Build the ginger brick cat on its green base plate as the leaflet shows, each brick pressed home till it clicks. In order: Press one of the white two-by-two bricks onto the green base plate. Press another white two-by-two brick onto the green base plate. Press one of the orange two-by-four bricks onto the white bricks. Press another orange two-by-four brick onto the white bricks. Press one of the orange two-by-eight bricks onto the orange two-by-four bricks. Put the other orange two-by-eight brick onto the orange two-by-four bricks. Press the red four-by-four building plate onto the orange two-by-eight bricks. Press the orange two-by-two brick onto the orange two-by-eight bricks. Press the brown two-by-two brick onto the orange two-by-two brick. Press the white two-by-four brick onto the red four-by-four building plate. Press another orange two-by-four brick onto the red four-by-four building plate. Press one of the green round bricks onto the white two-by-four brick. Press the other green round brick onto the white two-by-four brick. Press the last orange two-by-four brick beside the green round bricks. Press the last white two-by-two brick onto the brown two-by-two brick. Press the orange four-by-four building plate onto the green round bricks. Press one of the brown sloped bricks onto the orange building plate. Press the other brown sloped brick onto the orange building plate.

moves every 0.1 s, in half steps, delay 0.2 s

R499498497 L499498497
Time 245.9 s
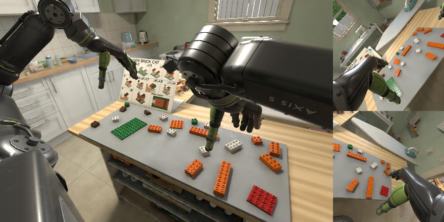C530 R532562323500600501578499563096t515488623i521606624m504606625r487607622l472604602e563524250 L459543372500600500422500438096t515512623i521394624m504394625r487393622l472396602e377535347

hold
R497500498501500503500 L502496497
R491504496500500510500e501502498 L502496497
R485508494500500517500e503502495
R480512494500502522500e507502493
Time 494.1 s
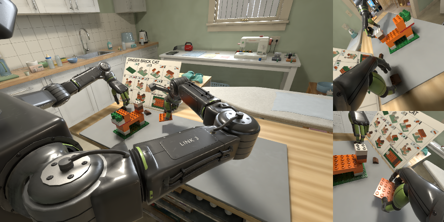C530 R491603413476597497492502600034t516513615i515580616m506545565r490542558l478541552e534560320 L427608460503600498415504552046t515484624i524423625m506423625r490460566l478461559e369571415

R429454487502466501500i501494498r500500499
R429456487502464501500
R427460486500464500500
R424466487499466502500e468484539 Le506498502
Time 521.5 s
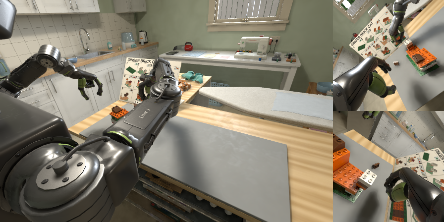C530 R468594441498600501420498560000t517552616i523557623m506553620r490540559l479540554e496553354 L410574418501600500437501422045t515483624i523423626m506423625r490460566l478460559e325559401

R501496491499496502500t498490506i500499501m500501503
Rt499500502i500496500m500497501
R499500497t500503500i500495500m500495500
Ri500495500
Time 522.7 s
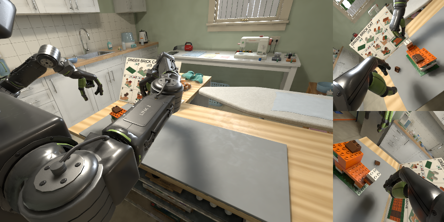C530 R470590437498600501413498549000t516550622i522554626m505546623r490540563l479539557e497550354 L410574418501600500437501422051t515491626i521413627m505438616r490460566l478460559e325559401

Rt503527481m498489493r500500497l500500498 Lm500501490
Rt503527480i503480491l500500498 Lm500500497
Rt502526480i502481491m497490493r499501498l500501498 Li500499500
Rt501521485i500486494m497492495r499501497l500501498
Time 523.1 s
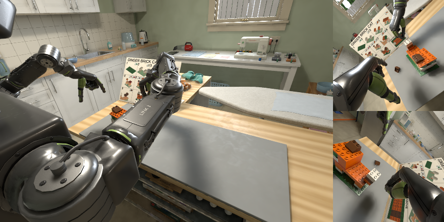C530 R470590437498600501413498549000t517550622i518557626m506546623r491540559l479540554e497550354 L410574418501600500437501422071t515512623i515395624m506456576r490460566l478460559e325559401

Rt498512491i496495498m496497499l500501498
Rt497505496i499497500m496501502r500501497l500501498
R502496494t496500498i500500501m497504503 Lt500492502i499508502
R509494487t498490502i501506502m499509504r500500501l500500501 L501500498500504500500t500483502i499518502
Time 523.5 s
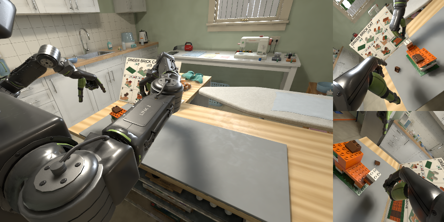C530 R470590437498600501413498548000t518549620i525553625m507545621r490541557l479541552e497550354 L410574418501600500437501422072t515512623i515394623m506456574r490460566l478460559e325559401

R520490478t498475504i502516503m500521505r500499506l500499503 L504502501500512500500t500484501i500517501
R539482461t497464504i501526503m500529504r500499510l501497506 L507506505500522500500t500489500i500512500
R555474445t499470503i501520501m501524501l501499505 L507510507500530500500t500491500i500511500
R563470437t500483501i499515499m502514499l500499503 L507512507500534500500t500489500i500506500
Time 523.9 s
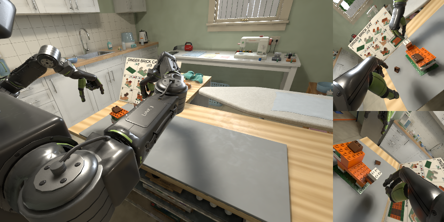C530 R472590436498600501413498549000t515547619i526557627m503550625r490541556l478541551e501550352 L410575419501600500435501424055t515501625i514407626m506456574r490460566l478460559e324559401

R565470433t501495501i498506499r500500502l500500502e570490444 L509512508500536500500t500495500i500505500
R567470434i498502499l500500502 L509512508500536500500t500497500i500503500
R567470434i498497498m501500499r500500501 L506512509501536498500t500498500
R567470432498498499500t501501500i499496498l500500502 L508514510501538498500
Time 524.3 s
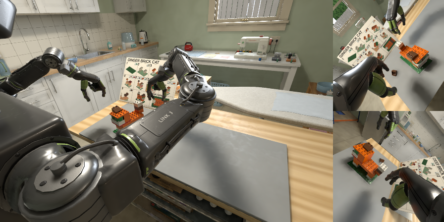C530 R486584422498600501413498549051t514514623i526582628m505578626r490540565l478539557e518549340 L412578421501600500417500444035t515487625i515419625m506456574r490460566l478460559e322560399

R564470435i499497498 L509512508500536500500i501504500
R560472442498500499500t501502501e534484451 L509512508500536500500t501490499i501511499m500500498r500500498l501500498
R551478450i500499500e526484459 L509514508500538500500t500499500i500499500m500501500r499500500l501501500
R534482465498500499500e514494476 L509514508502538501500m500500501r500500501
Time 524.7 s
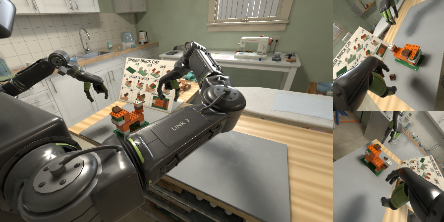C530 R500578408499600501412498548049t514514623i524579626m506577626r490540566l478539559e530548327 L413581424501600499405501469032t515486625i515422625m506456574r490460566l478460559e323563399

R520490478i500499500 L509514508502536501500r500500501
R510492490 L508512510500536500500i500498500l500500501
L506514509500538500500
R499498497 L508512510500538500500
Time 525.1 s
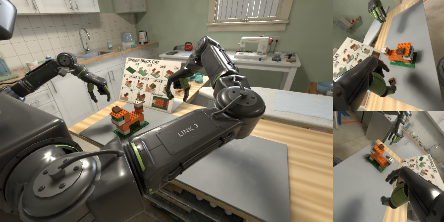C530 R508574400500600500413499548046t515516624i524578626m506577625r490540566l478539559e534546320 L415584426501600500400501497030t515484625i515422625m506456574r490460566l479461559e327566402

L509512508500536500500
L509512508500536500500
L509512508500536500500
L509512508500536500500
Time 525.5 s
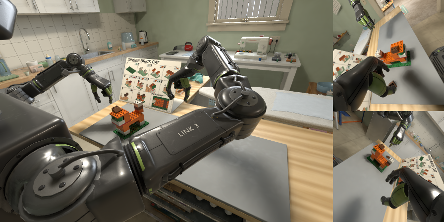C530 R509574400500600500412500548046t515516624i524577626m506577625r490540566l478539559e534546320 L417587429501600499402501522031t515485625i515422625m506456575r490460566l479461560e334569406

L507512507502536501500
L507512507502536501500
L509512508500536500500e545498516
L509512508500536500500e547498516
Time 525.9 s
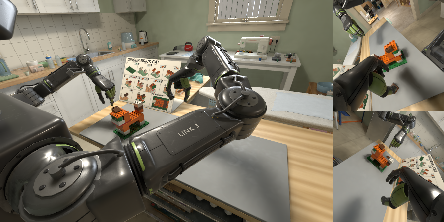C530 R509574400500600500412500548046t515516624i524577626m506577625r490540566l478539559e534546320 L419591431501600499414501551031t515485625i515422625m506456575r490460566l479461560e342571409

L508512510502536501500e546496515
L509514508501536503500e544490513
L509512508500536500500e541482514
L507512507500538500500e540476513
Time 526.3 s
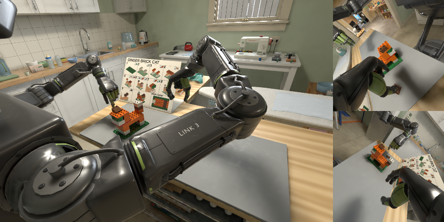C530 R509574400500600500412500548046t515516624i524577626m506577625r490540566l478539559e534546320 L420594434501600499429501571031t515485625i515422625m506456575r490460566l479461560e352571412

L506512509500538500500e536470511
L509512508500536500500e541468511
L509512508500536500500e540466508
L507512507500536500500e543468508
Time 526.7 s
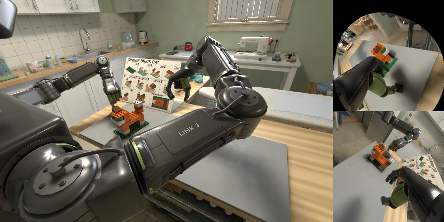C530 R509574400500600500412500548046t515516624i524577626m506577625r490540566l478539559e534546320 L422598436500600498456502590031t515485625i515422625m506456575r490460566l479461560e360566415

L506512509502536501500e545472505
L504514508502536501500e548476504
L505514506500536500500e548478501
L507512505500534500500e543478498
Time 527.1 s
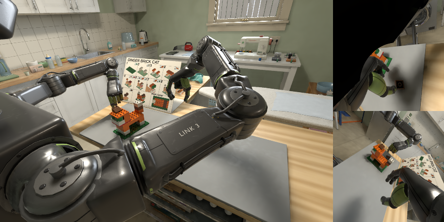C530 R509574400500600500412500548046t515516624i524577626m506577625r490540566l478539559e534546320 L424601439500600498482501598031t515485625i515422625m506456575r490460566l479461560e369559416

L505510503500528500500e538484497
L502512504500518500500e531496497
L501516503
L500514500
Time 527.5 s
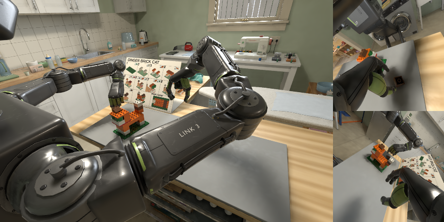C530 R509574400500600500412500548046t515516624i524577626m506577625r490540566l478539559e534546320 L425604440499600499505502600031t515485625i515422625m506456575r490460566l479461560e377555416

hold
hold
hold
hold
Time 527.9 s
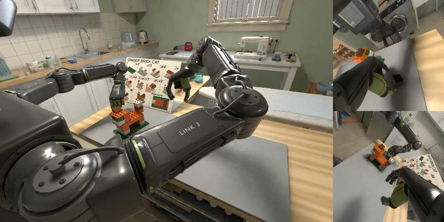C530 R509574400500600500412500548046t515516624i524577626m506577625r490540566l478539559e534546320 L426607441499600498510502599031t515485625i515422625m506456575r490460566l479461560e379556416

hold
R498498499 L497498498
R497498501
hold
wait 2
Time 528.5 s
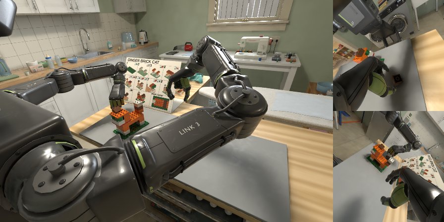C530 R509574400499600500412500548046t515516624i524577626m506577625r490540566l478539559e534546320 L426607441499600499510502599031t515485625i515422625m506456575r490460566l479461560e379556416

L499514497t500499500i500501500
L501528498
L501532498
L501524498501498498500
L501518498
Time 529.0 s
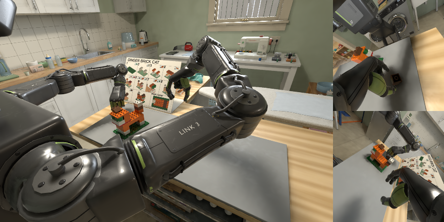C530 R509574400500600500412500548046t515516624i524577626m506577625r490540566l478539559e534546320 L426611441499600498510502599030t515484625i515422625m506456575r490460566l479461560e380557416

L499510497
hold
hold
Lt500494500i500506500
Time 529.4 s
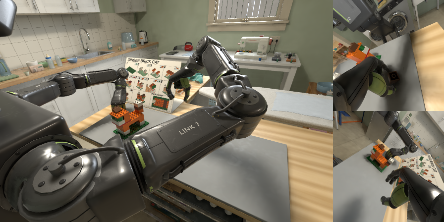C530 R509574400500600500412500548046t515516624i524577626m506577625r490540566l478539559e534546320 L426615442500600499509501600030t515484625i515422625m506456575r490460566l479461560e380560416

L498498499t500498500i500502500
Lt501491499i501508499m500500498r500500499l500500499
L499498497t500495500i500505500m500501500r500499500l500499500
Lr500499500l501500500
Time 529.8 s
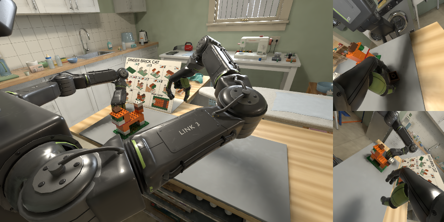C530 R509574400500600500412500548046t515516624i524577626m506577625r490540566l478539559e534546320 L426616442500600499509501600025t515480625i515425625m506456575r490460566l479461560e380560416

Lt499497500i499503500m500500501r500500501l500500501
Lt500497499
Lt501489498i501511498m500500498r500500498l500500498
Lt502483495i503518495m500500497r500500497
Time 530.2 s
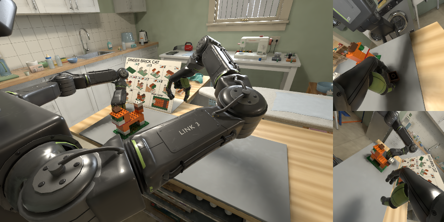C530 R509574400500600500412500548046t515516624i524577626m506577625r490540566l478539559e534546320 L426616442500600499509501600017t515475625i515430625m506457574r490460566l479461560e380560416

Lt502481495i503520494m500500497
Lt502480494i503520494m500500497r500500497l501499497
L499494497m500500497r500500497
L499490497500498500500m500500497
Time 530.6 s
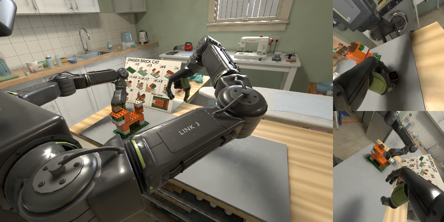C530 R509574400500600500412500548046t515516624i524577626m506577625r490540566l478539559e534546320 L426616442500600499509501600014t515473624i516432625m506457571r490460564l479461558e380560416

L497486498502484501500m500500497r500500497l500500498
L494486498502470501500
L492490497500464500500m500500497r500500497l500500498
L492494497498464499500e466500501
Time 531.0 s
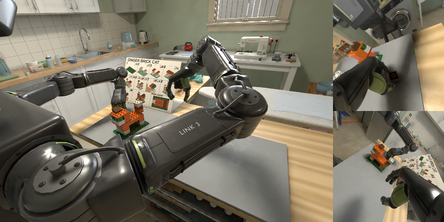C530 R509574400499600500412500548046t515516624i524577626m506577626r490540566l478539559e534546320 L426614442499600499501501600014t515473624i516432625m506457568r490460560l479460555e379559416

L494496498501462498500m500500497r500499498l500499498e460496502
L497496498501462498500
L495494497500464500500
L494496498500464500500m500499499r499499499l500499499
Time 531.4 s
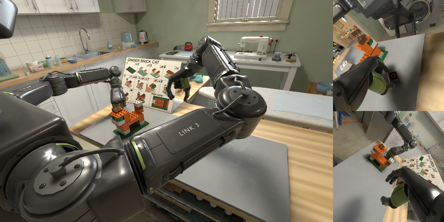C530 R509574400500600500412500548046t515516624i524577626m506577625r490540566l478539559e534546320 L425613442500600499472501596014t515473624i516432625m506457564r490459558l479459553e370559416

L494498498500464500500
L495496497501464498500
L497496498501464498500m500499499r500499499
L494498498500464500500e464498492
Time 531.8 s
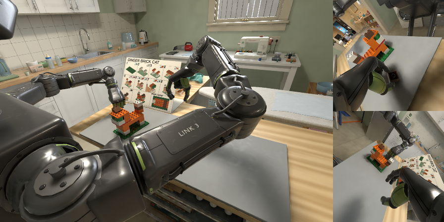C530 R509574400500600500412500548046t515516624i524577626m506577625r490540566l478539559e534546320 L424612442500600499447501585014t515473624i516432625m506456563r490458557l478458551e361560416

L494498498500462500500
L497496498501462498500
L495498497501464498500
L494498498501464498500
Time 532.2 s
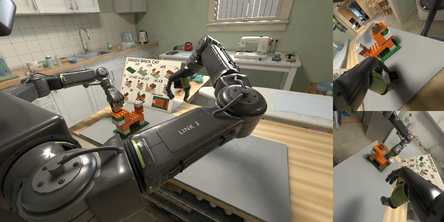C530 R509574400500600500412500548046t515516624i524577626m506577625r490540566l478539559e534545320 L423612442500600499425501566015t515473624i516432625m506455562r490458556l478458551e351559414

L494498498500464500500e466492489
L495498497500464500500
L497498498501464498500
L497498498501462498500
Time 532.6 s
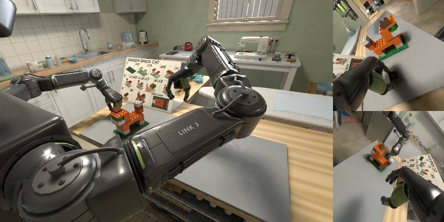C530 R509574400500600500412500548046t515516624i524577626m506577625r490540566l478539559e534546320 L422612442500600499410501543015t515473624i516432625m506455562r490458556l478458551e343559411

L495500497500462500500
L494500498500464500500
L496498499500464500500
L497498498501464498500
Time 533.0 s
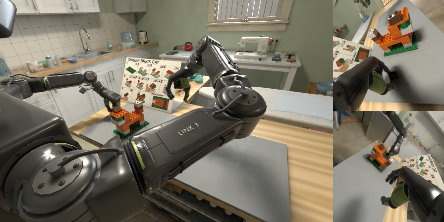C530 R508574400500600500412500548046t515516624i524577626m506577625r490540566l478539559e534546320 L421613442501600499401501515015t515473624i516432625m506455562r490458556l478458551e336558408

L497500498501464498500
L495500497500464500500e486488493
L497498498502464501500
L497500498502466501500
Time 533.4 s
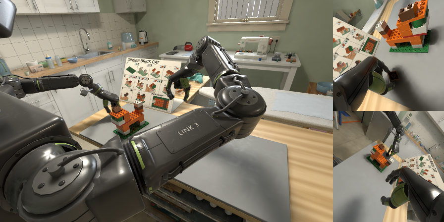C530 R508574400500600500412500548046t515516624i524577626m506577625r490540566l478539559e534546320 L420613442502600499401501488015t515473624i516432625m506455562r490458556l478458551e330557405

L498506496500478500500
L499510497
L501508498t503481495
L501504498t502486496i501515496
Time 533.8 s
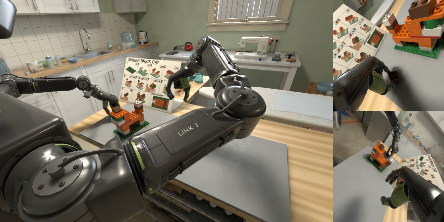C530 R508574400500600500412500548046t515516624i524577626m506577625r490540566l478539559e534546320 L419614442501600500405501468015t515473624i516432625m506455562r490458556l478458551e328555404

L499500497t500495499i500505499
Lt499501500i500499500
Lt500503500i501497500
Lt500505500i501495500
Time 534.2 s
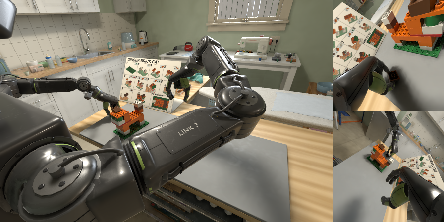C530 R508574400500600500412500548046t515516624i524577626m506577625r490540566l478539559e534546320 L419615442501600500405501468016t516474624i515432625m506455562r490458556l478458551e328555404

Lt500510500i500491500m500501505r500500503l501502502
Lt499508500i499493500m500502507r500501504l500501503
Lt500505500i499496500m500502508r500500505l501502506
Li499500500m500500506r500500504
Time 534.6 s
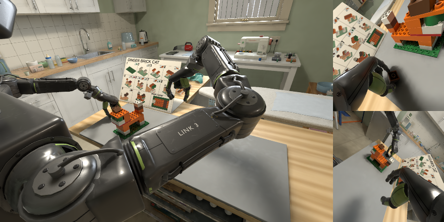C530 R508574400500600500412500548046t515516624i524577626m506577625r490540566l478539559e534546320 L419616442501600500405501468026t515481624i516424625m506456565r490458558l479459552e328555404

Lm500500505r500500504l500500503
L501498498498500499500r500500502l500500502
L500498500486500495500m500500502r500500502l500500502
L498498503472500491500
